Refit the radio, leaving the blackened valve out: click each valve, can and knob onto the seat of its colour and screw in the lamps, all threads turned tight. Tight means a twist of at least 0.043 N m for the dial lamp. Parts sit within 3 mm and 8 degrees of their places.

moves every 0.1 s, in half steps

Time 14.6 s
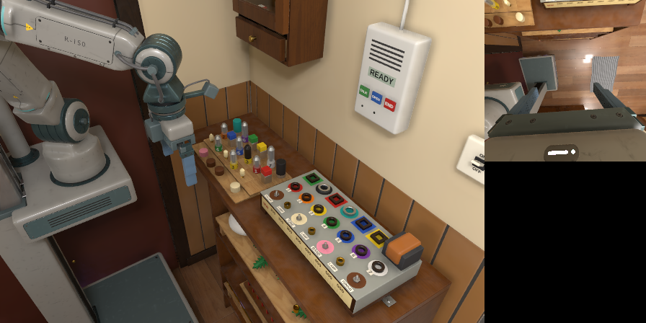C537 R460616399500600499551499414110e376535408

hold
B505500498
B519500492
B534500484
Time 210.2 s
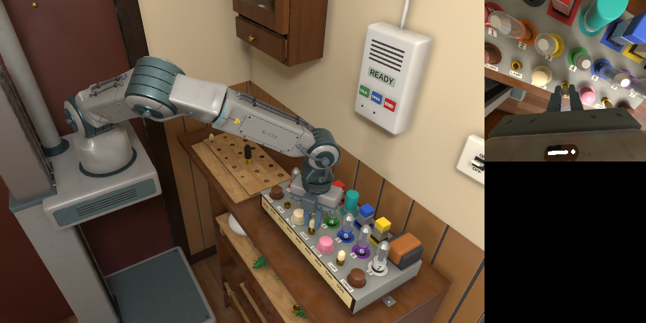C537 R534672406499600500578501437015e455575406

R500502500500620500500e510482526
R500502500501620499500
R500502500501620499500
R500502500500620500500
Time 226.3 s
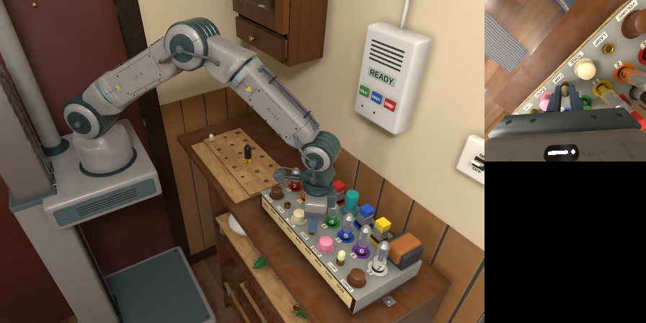C537 R534674406499600500519500598015e470566441

hold
hold
hold
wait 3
R499498501500502500513
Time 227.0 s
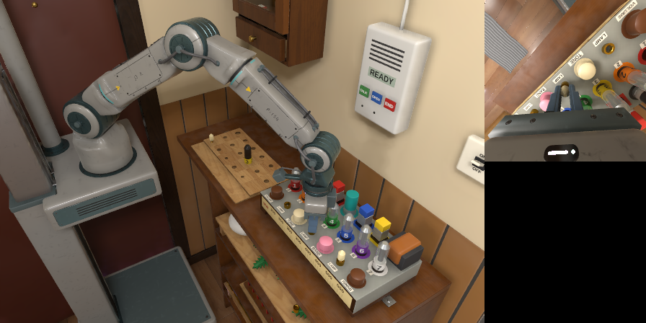C537 R534674406499600500519500598015e470566440

hold
hold
hold
R500488500
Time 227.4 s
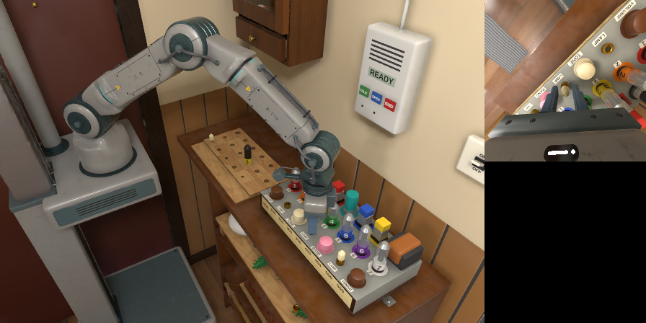C537 R534674406499600500519500598028e470566441

R499466499
R495444507500488500500
R488432519500470500500
R475440547500448500500
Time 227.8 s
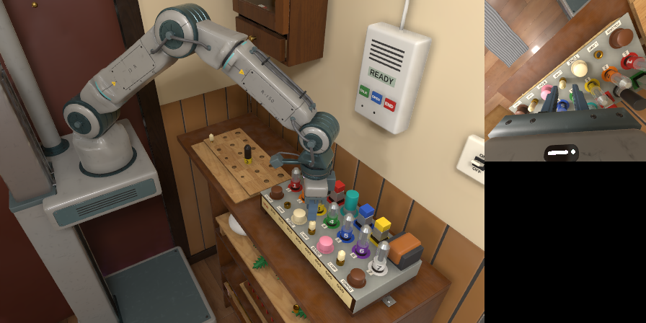C537 R532662408499600500504500600028e466560442

R454464580500426500500e447434522
R440486606500412500500e444436524
R435500613500408500500e448444526
R437508615500408500500
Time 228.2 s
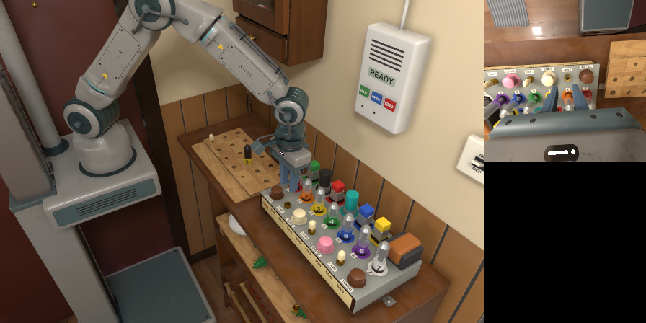C537 R521659428500600500450500587028e454546448

R437514612501408501500
R435516613501408501500
R435516613500408500500
R437516612500408500500e476480522
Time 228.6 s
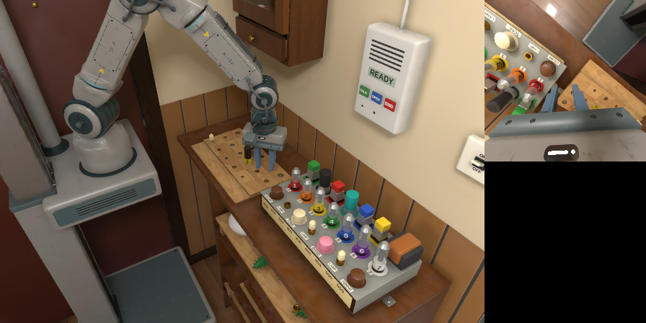C537 R507662452500600500406500534028e446539454

R437518612500408503500e482486519
R437518612500408503500e486490523
R438518613500408500500e490492528
R438516613500408500500
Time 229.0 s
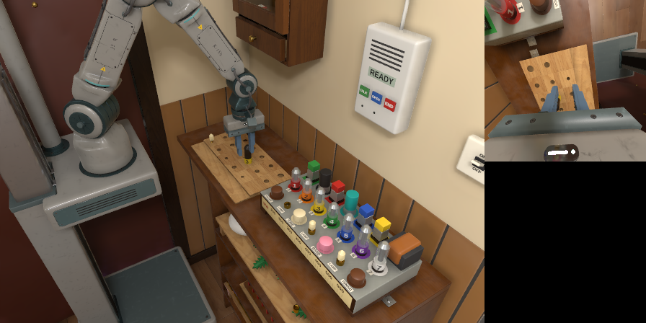C537 R492666479500600499409500458028e443536460

R437516612501408501500
R435518613501408501500
R435518613500410500500
R437518612500410500500
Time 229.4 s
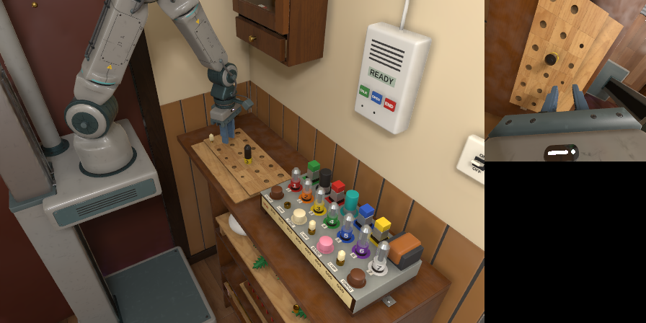C537 R478670504500600499457499410028e443537469

R437522612501408501500e523518544
R438528610501408501500e530526548
R440534606500408500500e533534560
R451538588500420500500e531536558
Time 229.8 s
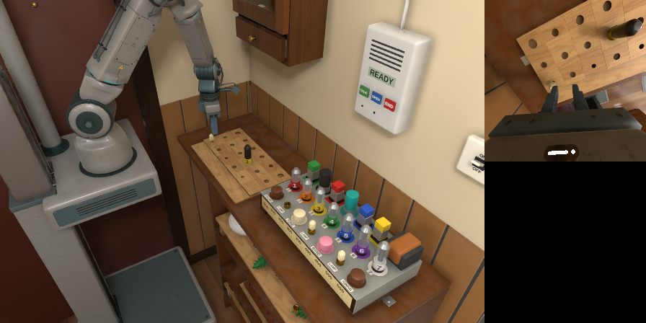C537 R465676527500600499525499403028e449542480

R468540557501438501500
R486530526501460501500
R497514508
R499502501
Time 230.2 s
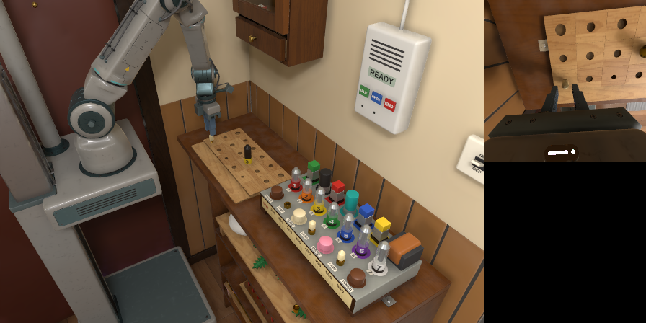C537 R462682532499600499548500412028e454547487

hold
R501500499500500500500
R501500499
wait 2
R500518500
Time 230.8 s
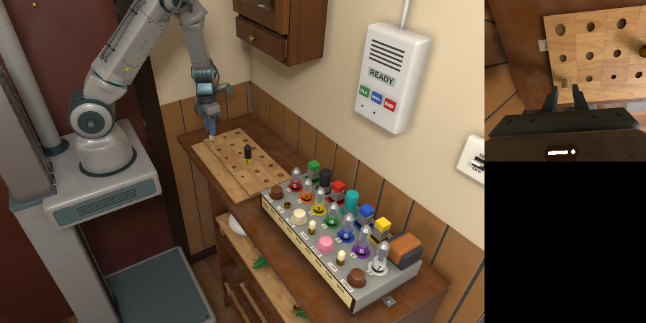C537 R462682532499600500548500412028e454547487

R500536500
R500538500
R500530500
R500516500
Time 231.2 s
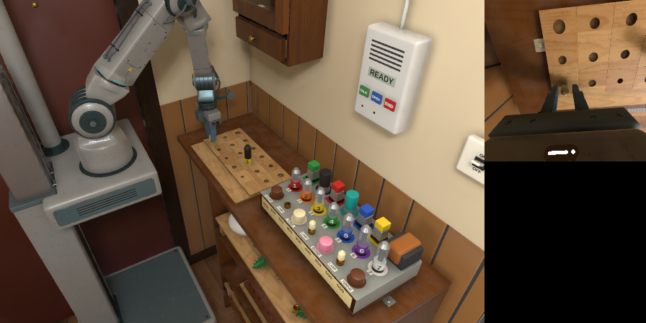C537 R462688532499600499548500412028e456551492

R500506500
hold
R500500500500500500495
hold
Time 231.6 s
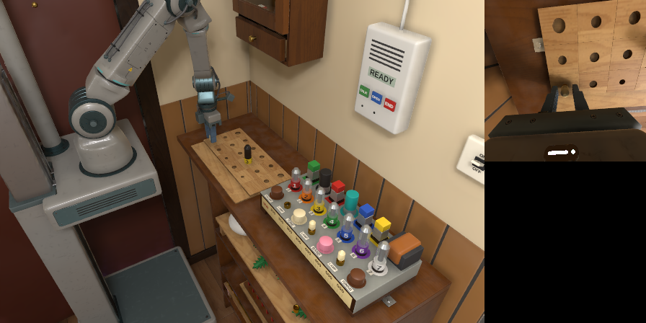C537 R462690532499600499548500412024e456552493

R500500500500500500495
hold
R500498500500500500495
hold
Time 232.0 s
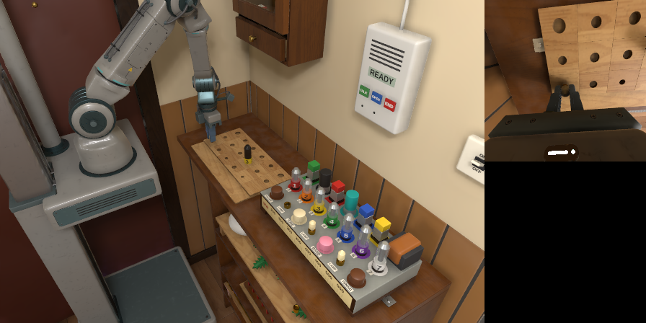C537 R462690532499600499548500412015e456552493

R500500500500500500495
hold
R500500500500500500495
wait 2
R500480500
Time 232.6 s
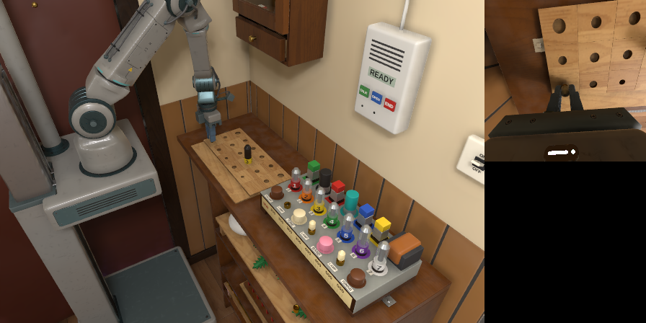C537 R462689532499600499548500412015e456552493

R503458494500498500500
R516448467500484500500
R534450436500464500500
R551458413500444500500e505482384
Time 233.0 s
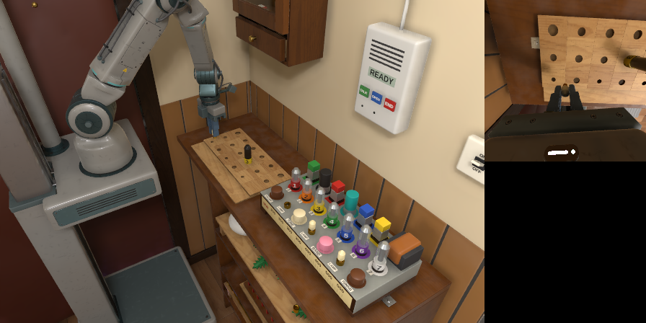C537 R467678523500600500563500422015e454546480

R559464398500428500500
R560470391500420500500
R562472390500418500500
R563476391499420501500
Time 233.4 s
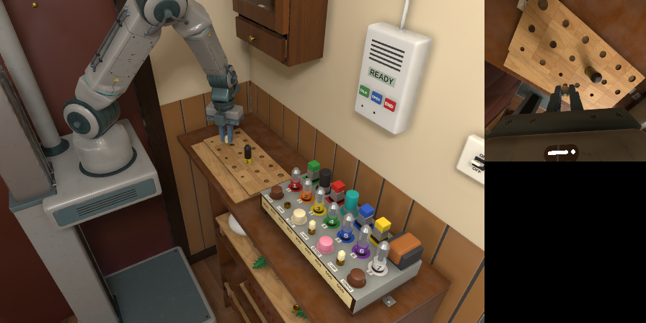C537 R480672500499600500595501470015e454545453

R565476390497420500500e488520383
R563476391499418499500
R562476390500418500500
R562478390500418500500
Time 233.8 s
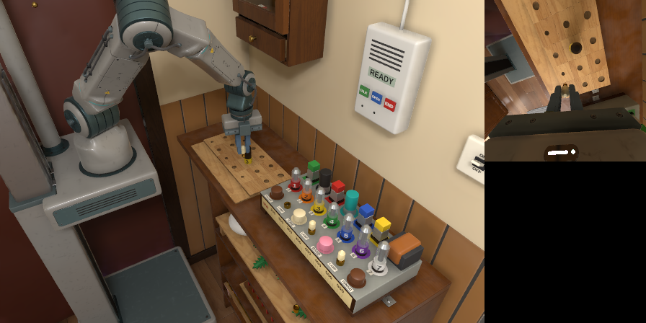C537 R494666477499600500596501530015e450550429

R563478391500418500500e476540405
R563476391500418500500e476546411
R563478391499418499500e480550421
R563484391499418499500
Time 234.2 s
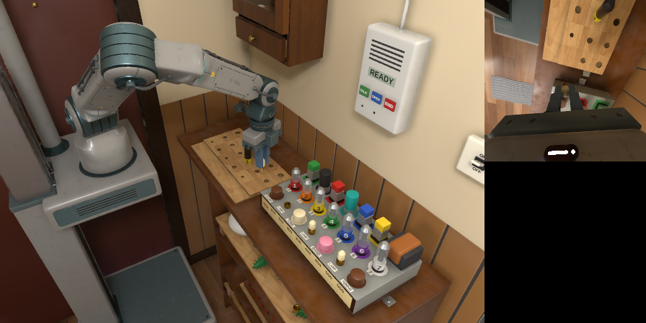C537 R508662453500600500561500579015e445560409

R563492391500418500500
R561506395500420500500
R555522403499422499500
R537534437499434499500e510560466
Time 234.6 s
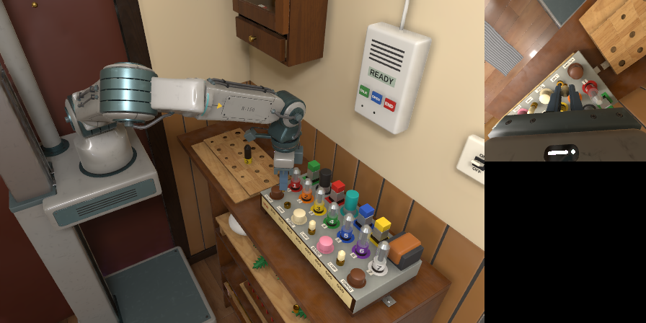C537 R520664431499600500508500600015e444573398

R518538470499452499500
R508526490499474499500
hold
hold
hold
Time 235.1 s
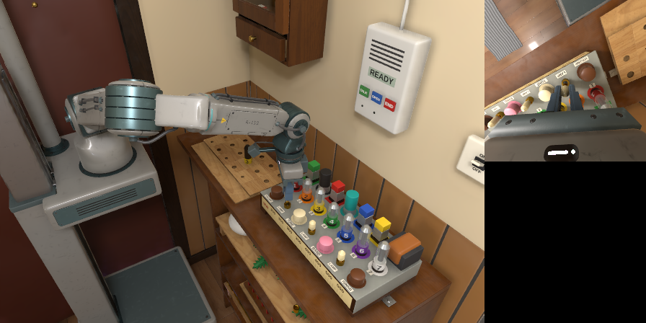C537 R521668429500600500492500600015e446579395

R501508501
R501516501
R500518500
R500514500500508500500
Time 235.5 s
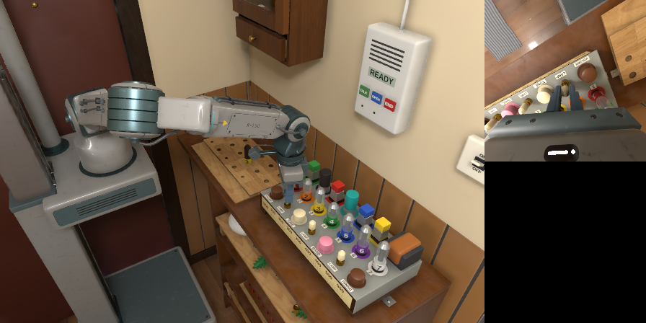C537 R522671429500600500492500600015e447580395

R499508501500548500500
R500502500500594500500e504480516
R500502500500616500500
R500502500500620500500
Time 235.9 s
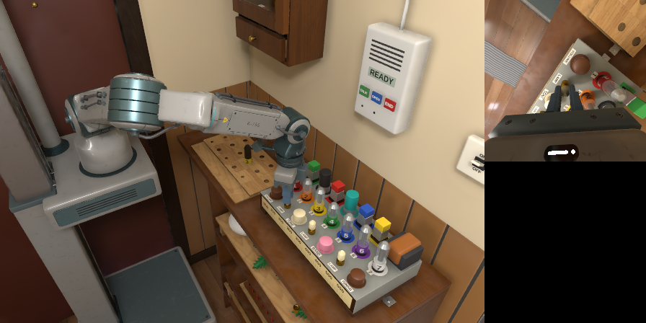C537 R522672429500600500548500588015e448576398

R500502500500620500500e506470524
R500502500500620500500
R500502500500620500500
R501502501500620500500e509470530
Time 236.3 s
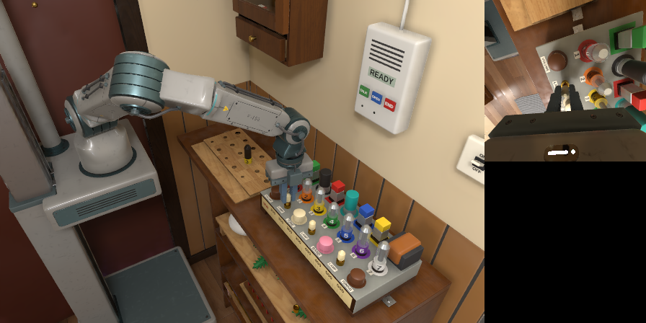C537 R521672429499600500598500518015e449569404

R501502501500620500500
R501502501500620500500e508474533
R501502501500620500500
R501502501500620500500
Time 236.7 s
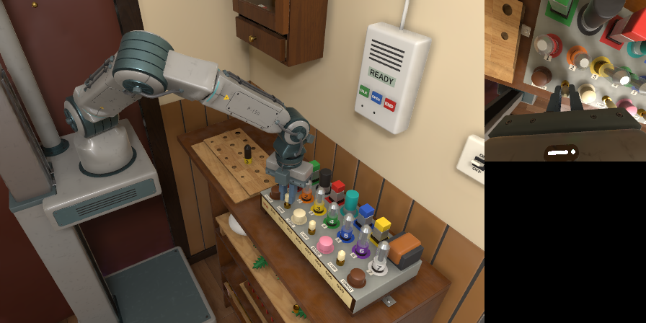C537 R521672429499600500582501443015e451563412

R503502500499620499500e510476537
R503500500499620499500
R503500500501620499500
R503500500500620500500
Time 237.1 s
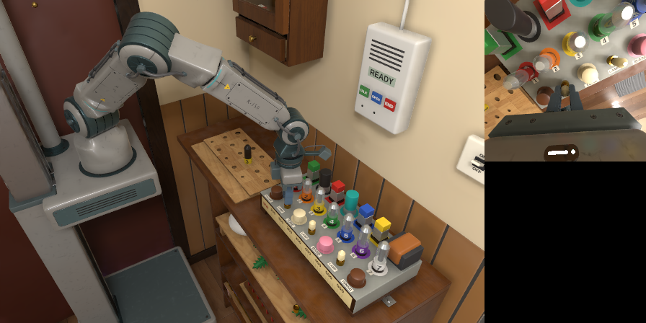C537 R521672429499600501495501400015e453558420

R503500500499620499500e511482542
R503500500499620499500
R503500500501620499500
R503500500500620500500
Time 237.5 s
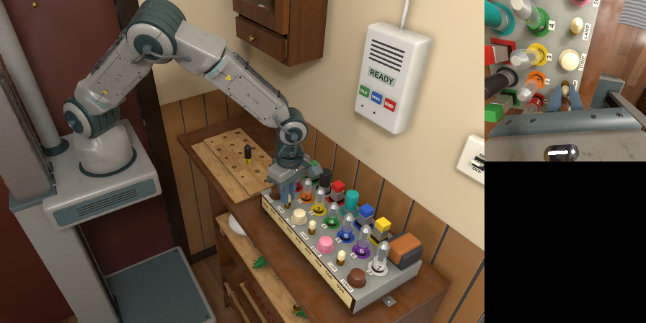C537 R521672429499600501419500441015e455555429

R503500500499618499500e511490539
R501500499499618499500
R501500499501620499500
R501500499500620500500
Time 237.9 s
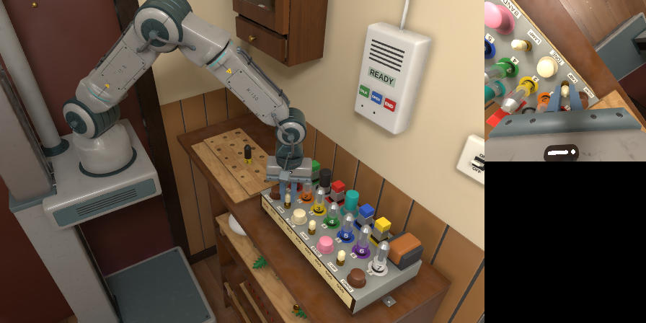C537 R521673429499600501404499526015e458553438

R501500499500620500500
R501498499500620500500e510496537
R501498499499620499500
R501498499499612499500
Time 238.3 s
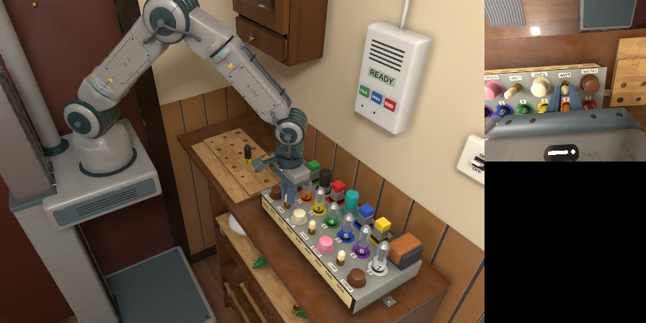C537 R521673429499600500461499592015e461552447

R501498499500570500500
hold
hold
hold
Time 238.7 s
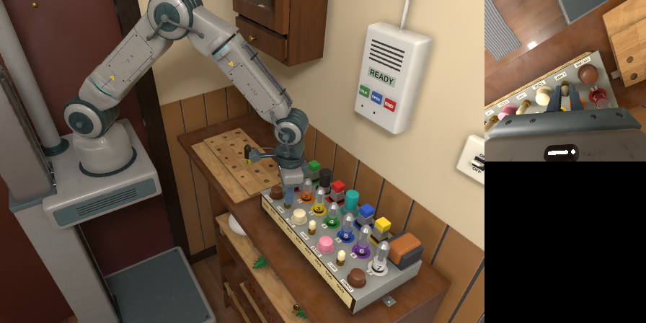C537 R521673429499600500491500600015e462553450

R500498500499500499513
hold
hold
hold
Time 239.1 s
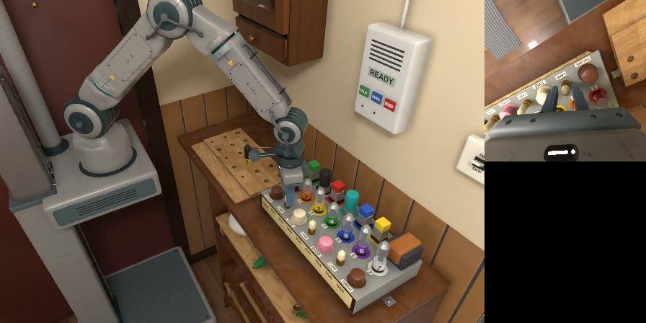C537 R521672429500600500491500600028e461552451

R500500500500472500500
R499500501501424501500e492500467
R497500500501392501500
R497500500500382500500
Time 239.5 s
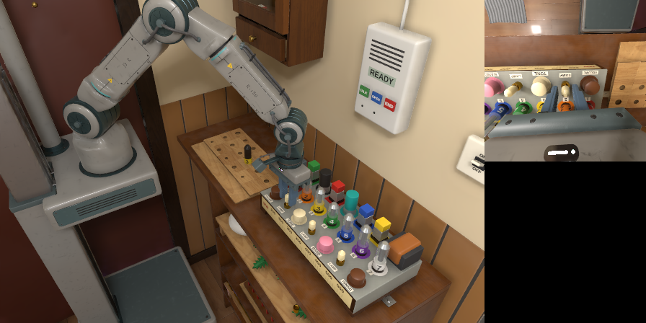C537 R521673429499600500438499578028e460552445

R499500501500380500500e488502457
R500500500500380500500
R500500497500380500500
R500500500500380500500e488508457
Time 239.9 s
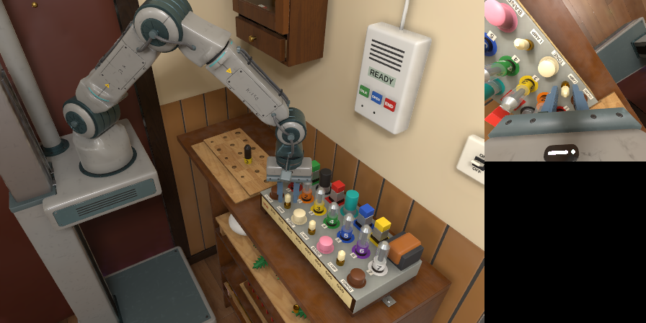C537 R521672429499600500400499500028e457553437

R499500501500380500500
R497502500500382500500
R499502501500382500500e489514456
R501500501501380501500
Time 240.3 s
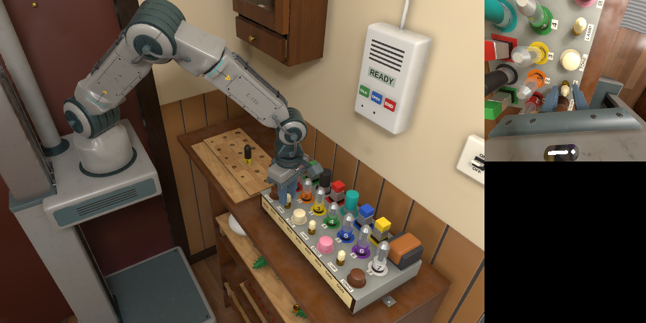C537 R521673430499600500438500422028e455555428

R500500500501380501500
R500500500500380500500
R499500501500380500500e489520458
R500500500500380500500
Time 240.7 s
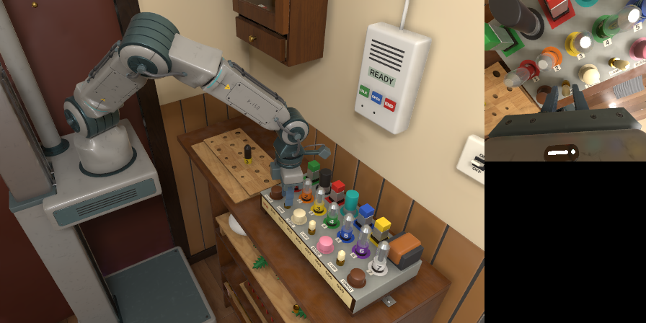C537 R521672430499600500522501403028e453559419

R500502497500380500500e489526458
R500500500500380500500
R499500501500382500500e491528460
R500500500500382500500
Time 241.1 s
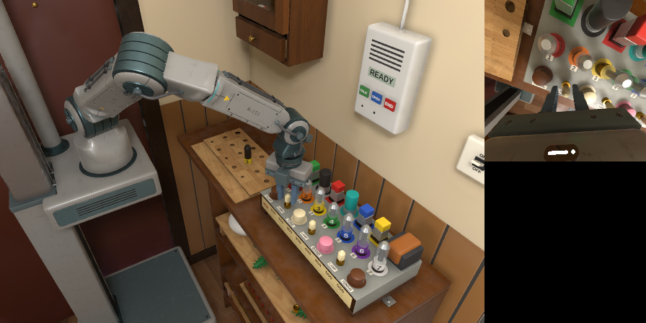C537 R521672429499600500590501456028e450565410

R500502500500380500500
R500500500500380500500e490532466
R499500501500406500500
R500500500500454500500
